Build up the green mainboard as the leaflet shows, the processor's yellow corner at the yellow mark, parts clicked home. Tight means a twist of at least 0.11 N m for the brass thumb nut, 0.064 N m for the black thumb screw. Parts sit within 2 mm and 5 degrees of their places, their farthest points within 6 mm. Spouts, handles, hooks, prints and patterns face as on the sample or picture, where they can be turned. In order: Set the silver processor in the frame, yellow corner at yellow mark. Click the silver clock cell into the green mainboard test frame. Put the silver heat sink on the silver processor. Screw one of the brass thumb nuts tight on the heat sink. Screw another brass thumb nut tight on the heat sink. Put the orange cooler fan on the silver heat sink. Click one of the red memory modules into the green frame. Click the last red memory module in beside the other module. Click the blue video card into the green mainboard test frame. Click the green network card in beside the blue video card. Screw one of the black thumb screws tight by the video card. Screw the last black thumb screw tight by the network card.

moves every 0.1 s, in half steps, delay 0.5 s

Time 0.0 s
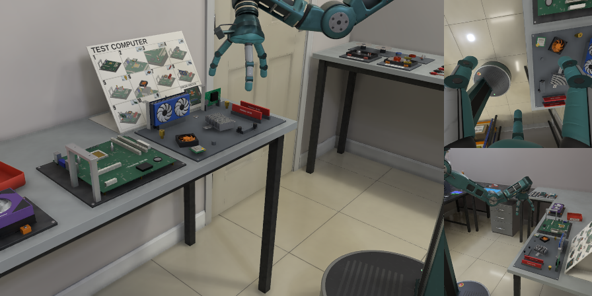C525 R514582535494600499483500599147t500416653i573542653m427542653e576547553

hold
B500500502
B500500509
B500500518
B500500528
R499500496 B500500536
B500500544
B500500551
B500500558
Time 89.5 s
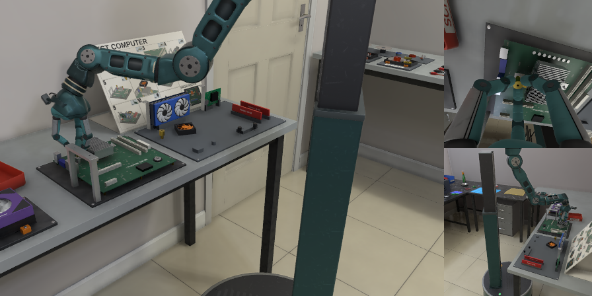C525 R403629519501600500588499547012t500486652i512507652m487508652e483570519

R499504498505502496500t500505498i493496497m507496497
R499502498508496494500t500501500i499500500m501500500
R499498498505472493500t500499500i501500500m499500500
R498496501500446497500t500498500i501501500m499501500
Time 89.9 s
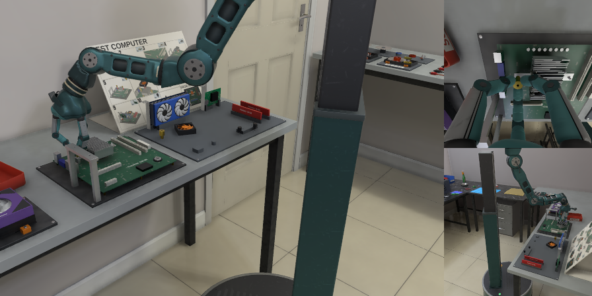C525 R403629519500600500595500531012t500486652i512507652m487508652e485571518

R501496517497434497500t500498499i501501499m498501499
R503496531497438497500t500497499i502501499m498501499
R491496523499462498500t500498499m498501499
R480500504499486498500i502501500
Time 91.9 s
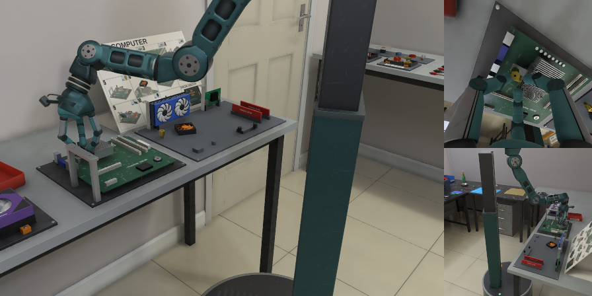C525 R407628519503600503567496574024t500477654i517510652m483510653e482569520

R492500457t500499500
R499500459m507496497
R513502476m508496497
R529502494m503498499
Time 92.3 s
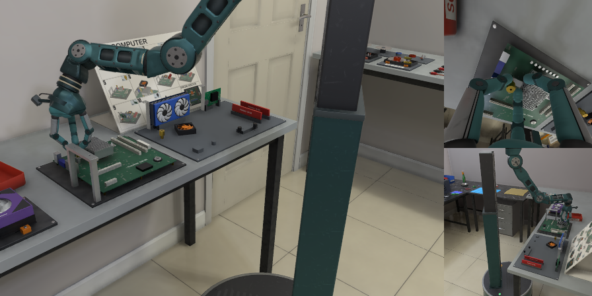C525 R400629523504600503568495573025t500480653i518510652m481511653e475565522

R537498510m500500501
R542500519i497498499m499501500
R528500521i493496498
R503498526
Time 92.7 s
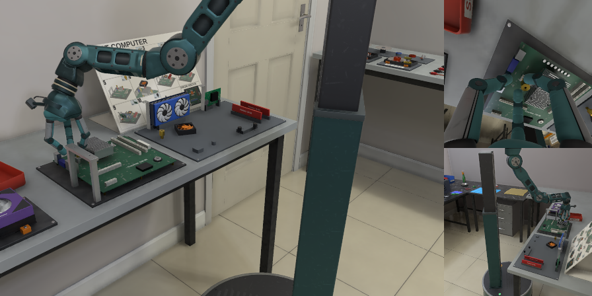C525 R400629515503600504568495573024t500480652i518510652m482510653e475565519

R483500530i499499500
R470502530
R465502524t500505498
R470504507t500507498
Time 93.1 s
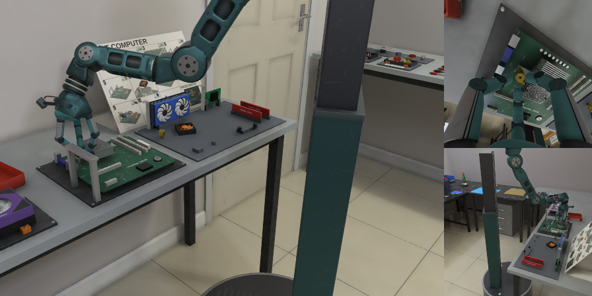C525 R407629518503600503568496573025t500480652i519511653m483510652e481569519

R476500484t500503499
R485500466
R494500455t500499501
R499500459m507496498
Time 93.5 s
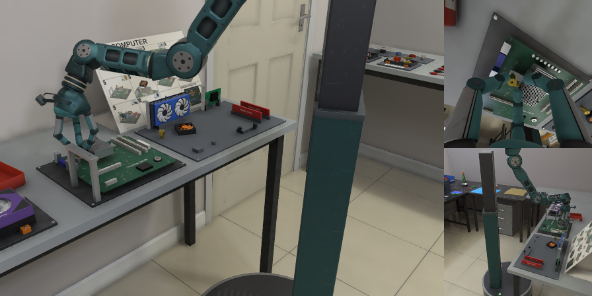C525 R403628522503600503568495574026t500476654i517510652m483510652e479567521

R515502477m508495498
R530500496m503498500
R537498510m501500500
R544500518m499501500
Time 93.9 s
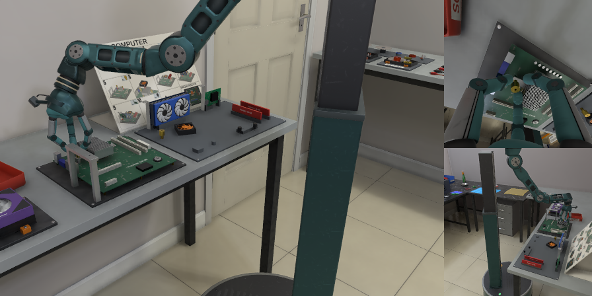C525 R400629519504600503568495573028t500481652i517510652m476514654e474564521

R528500521i494497498
R503500526
R482500528i499499499
R470502530t500501499
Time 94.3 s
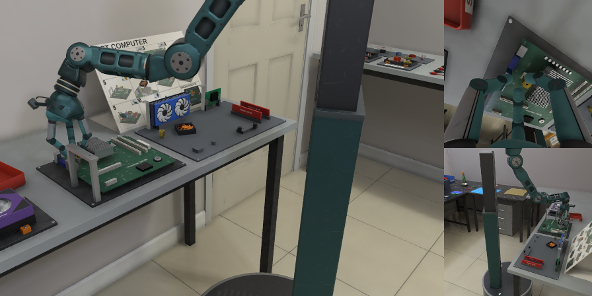C525 R402628515502600504568496574026t500480653i522512654m484509652e478567519

R465502524t500505498
R470504507
R477500485
R485500466
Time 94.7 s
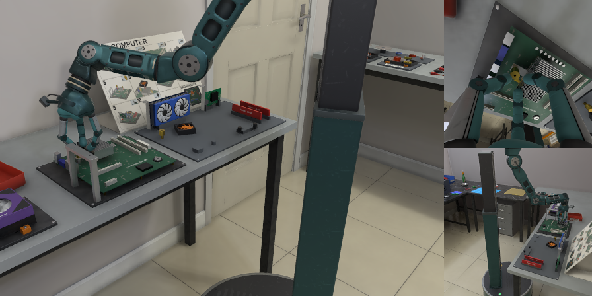C525 R407628519503600503568496574025t500477654i517510652m483510652e482569520

R492500457t500499500
R498500460m507496498
R515502474m508495497
R530502493m503498499
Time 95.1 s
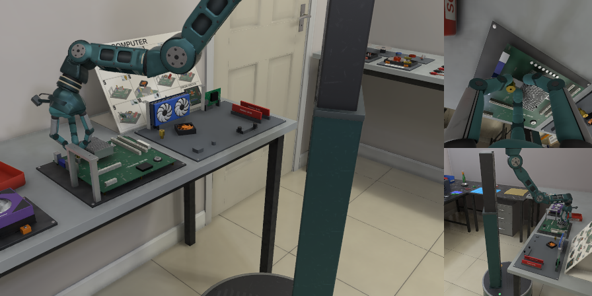C525 R400629523504600503568495573024t500480652i517510652m481511653e475565522

R537498510m501500500
R542500519i499499500m499501501
R535504526
R513502525i496498499
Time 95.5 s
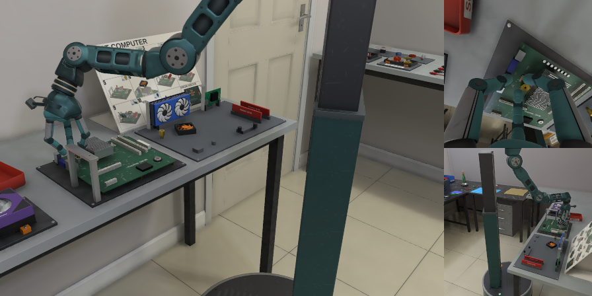C525 R400629515503600503568495573024t500480652i517510652m481511653e474565519

R499500517i499499500
R495502509t500502500
hold
Rt500503499
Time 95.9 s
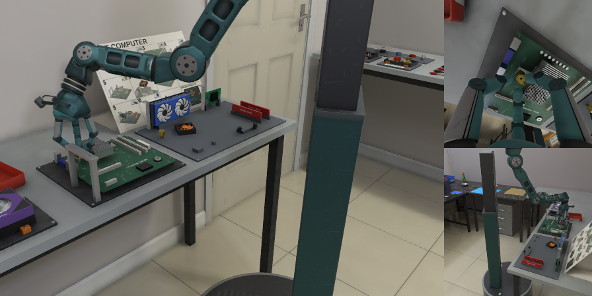C525 R406629517503600503568496574025t500479652i519511653m483510652e481569519

R496500511t500504499
R484502518
R471502527
R462502526t500506498
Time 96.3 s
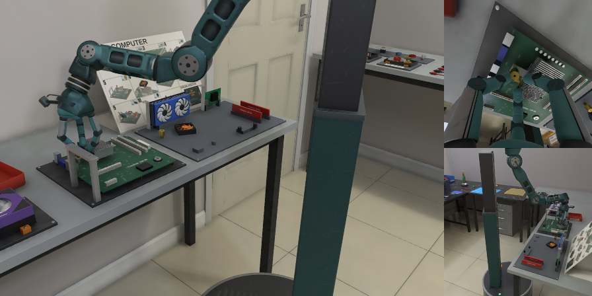C525 R407628519504600503567496574025t500478653i517510652m482510653e482569520

R462504516
R471504493t500506498
R481500471t500499500
R494498458t500497501
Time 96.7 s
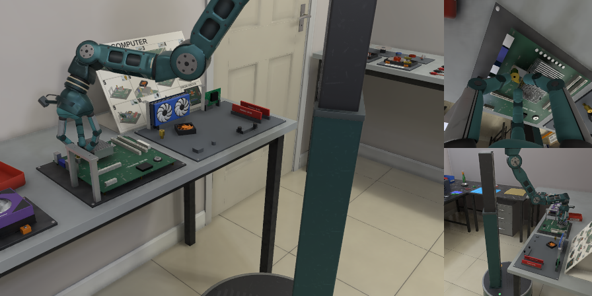C525 R406628520504600502567496574026t500477654i517510652m482510653e481568521

R502500449m507496498
R512502453m508496497
R524502479
R534500506m501500500
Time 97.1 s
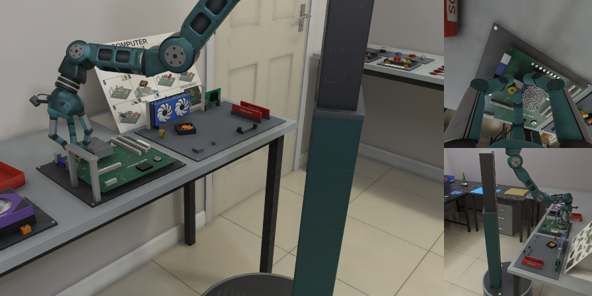C525 R399629522504600503568495573025t500483651i517510652m478513654e474564522

R542502522m499501501
R537504532i495497498
R517506530
R486500530
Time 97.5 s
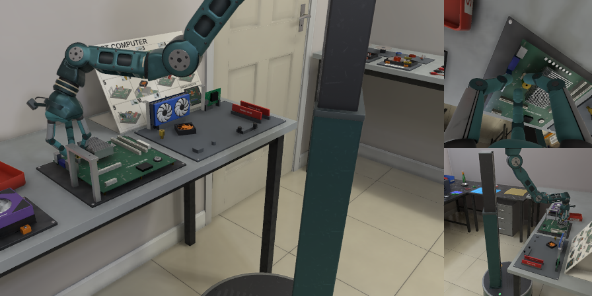C525 R401629514503600504568495574024t500480652i519511653m483510652e476566519

R469502528i500500501
R459502526t500504499i501500501
R455500522t500504499
R471502496
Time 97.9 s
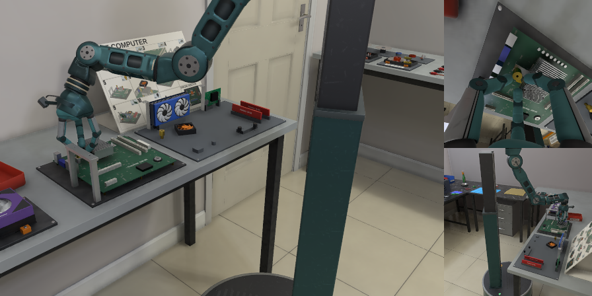C525 R407628519503600503568496574024t500479653i518510652m483510653e482569519

R483500470t500501500
R494498455
R502500449t500499500m506496498
R512502453m508496497
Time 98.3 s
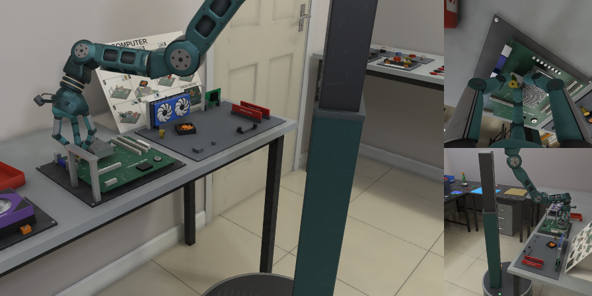C525 R401629522503600503567495574024t500479653i517510653m483510653e477566522

R523502478
R534500506m501499499
R542502522i497498498m499501500
R537504532i495497498
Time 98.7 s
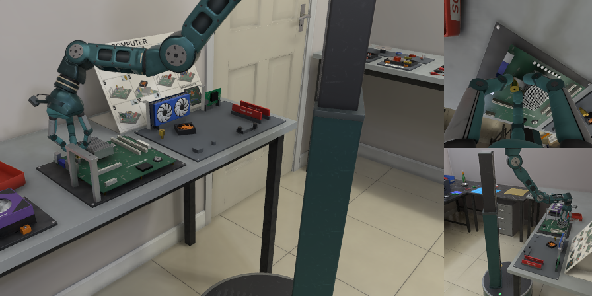C525 R400629520504600504568494574027t500480653i517510653m477513654e474564521

R517504530
R486500530
R469502528t500503499i500500501
R461502525t500505498i501500500
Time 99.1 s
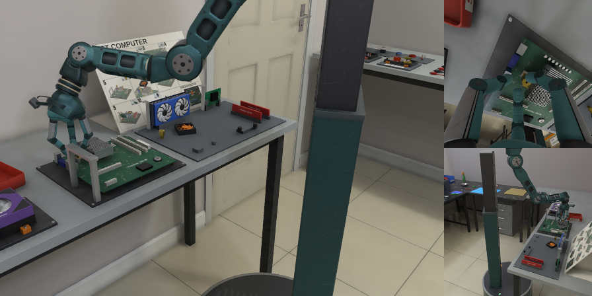C525 R403628515502600504567496574025t500479653i521512654m484509652e479568518

R460500521t500505498
R489502496495502504500t500504499
R511498475494496508500t500500501
R517496473495472507500t500499501
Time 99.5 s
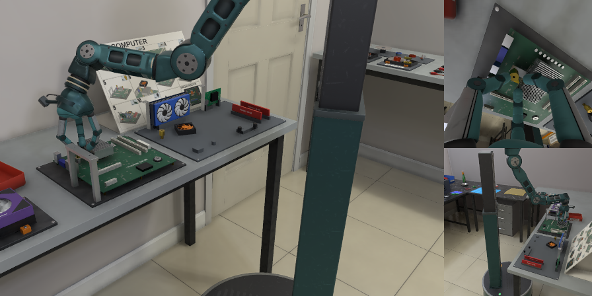C525 R406629520504600502567496574025t500476653i517510652m483510652e480568521

R509498482497446503500
R499504496500434500500m500500501
R496510501499438498500
R498506504499462498500
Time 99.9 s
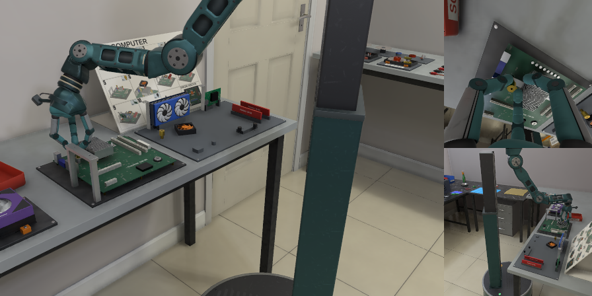C525 R401629522502600501568498574023t500481652i517510652m482510652e476565522

hold
R502498499500498500500
hold
R500500500
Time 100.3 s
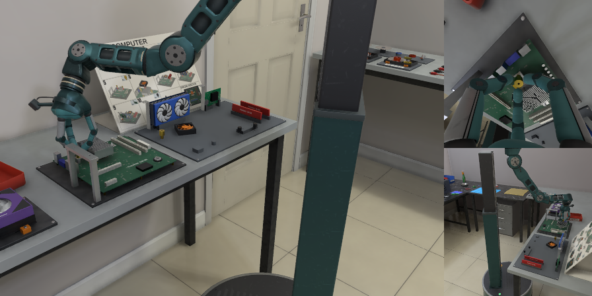C525 R402629518500600500534500594023t500480653i517510652m482510652e474564523

Rt500503500i498499501m503498500
Rt500505500i496498501m505497500
Rt500505500i496498500m505497500
Rt500505500i495497500m501499500
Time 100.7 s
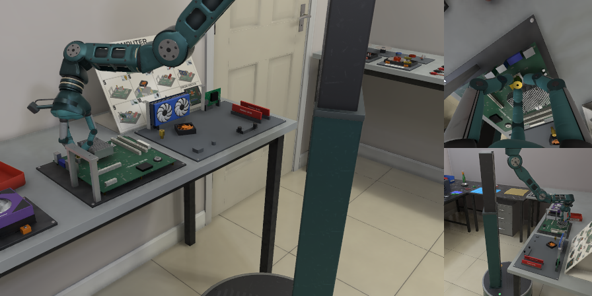C525 R402629519500600499523501597023t500480653i517510652m482510653e470561524

Rt500500499i495497500m501500499
Ri495497500
Rt500506497i494496496m508495496
Rt500515494i484491489m519489490
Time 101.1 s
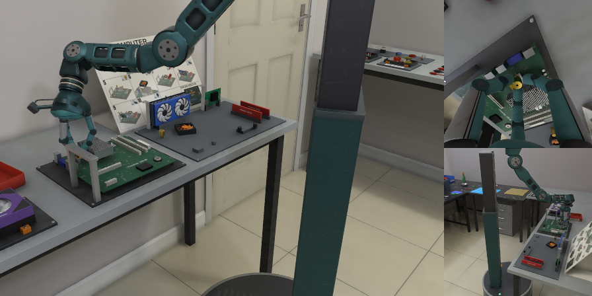C525 R402630519500600499523501597018t500483653i515509653m485509653e470561524

R502500499500504500500t500519491i480488485m524486485
R502500499500528500500m523487486
R500498500500554500500i481489487
R502498499500564500500t500518490i480489486m524486484
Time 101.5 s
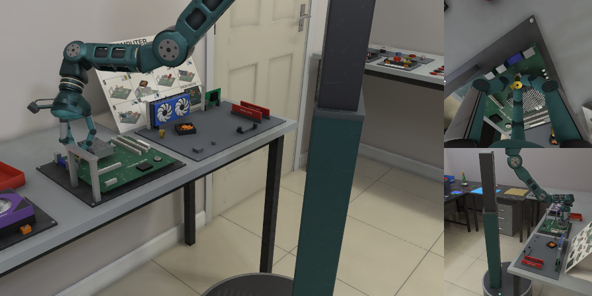C525 R402630519500600499523500597015t500483652i512507654m485509653e470561524

R500498497500566500500t500521489i478487484m527485482
R500498497500568500500t500523487i475486481m529483479
R499500498501568502500t500523486i473485480m530483478
R499498498501568502500t500523486
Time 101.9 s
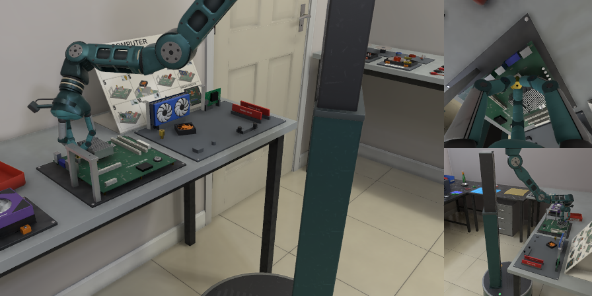C525 R402630519500600500537500593011t500486652i510506652m486508653e472562524

R499498498501568502500
R499498498501568502500
R497498497501564502500
R496498498498542501500
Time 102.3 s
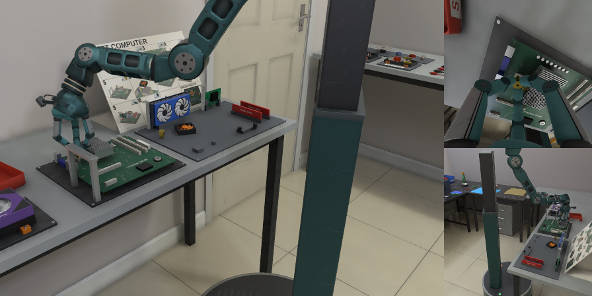C525 R402630519501600499577500564011t500486652i511506652m487508653e480568521

hold
hold
R497498497501502502500
hold
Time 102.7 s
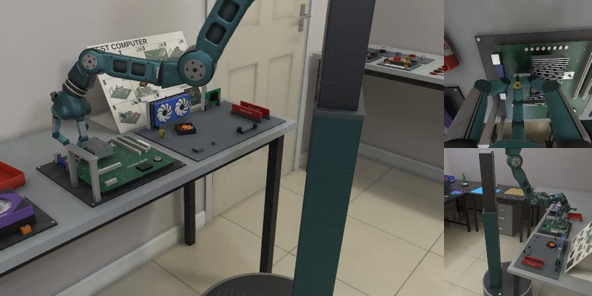C525 R403630519500600500598500520010t500487652i511506652m487508653e485571517

hold
R500500500500500500500i474486481m530484478
Ri474486481m530484478
Rt500524486i474486481m531484478
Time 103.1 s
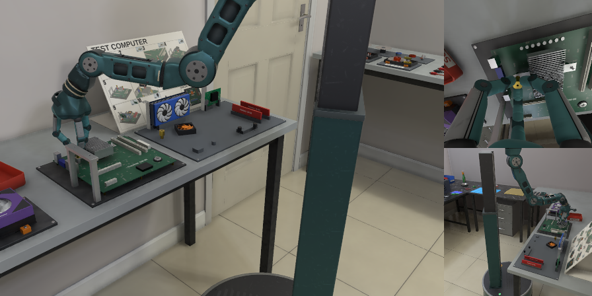C525 R403630519500600499600500508011t500487652i511506652m487508653e486571516

Ri474486481m531484478
R500500500500500500500i474486481m531484478
Ri474486481m531484478
Ri474486481m531484477
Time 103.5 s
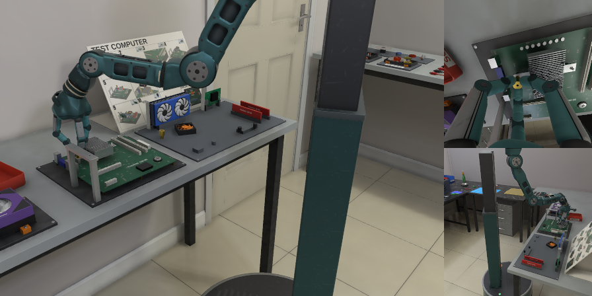C525 R403630519499600500600501510011t500486652i511506652m487508653e486572516

Ri474486481m531484477
Rt500517491i481490488m523489486
Rt500505498i494497497m507496497
Rt500499500i501500500m499500500
Rt500499500i501501500
